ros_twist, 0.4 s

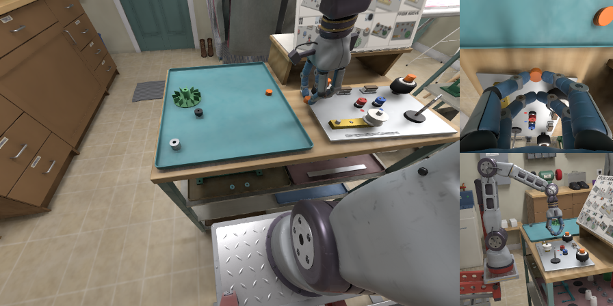R 663 -122 59, 0 -20 -98, 100 2 0, 17, tips 19 -17 147, 18 16 147, -18 7 143, -18 -7 143. Base. Camera 318 179 317, 57 -9 -81, -16 -99 0

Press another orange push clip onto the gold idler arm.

twist: {linear: {x: -0.165, y: -0.113, z: 0.021}, angular: {x: 0.01, y: 0.01, z: -0.14}}
gripper: {position: 0.002}
thumb: {thumb_x: 0.000, thumb_y: 0.000, thumb_z: 0.000}
index: {index_x: 0.000, index_y: 0.000, index_z: 0.000}
middle: {middle_x: 0.000, middle_y: 0.000, middle_z: 0.000}
ring: {ring_x: 0.000, ring_y: 0.000, ring_z: 0.000}
cmd_vel: {linear: {x: 0.000, y: 0.000}, angular: {z: 0.000}}
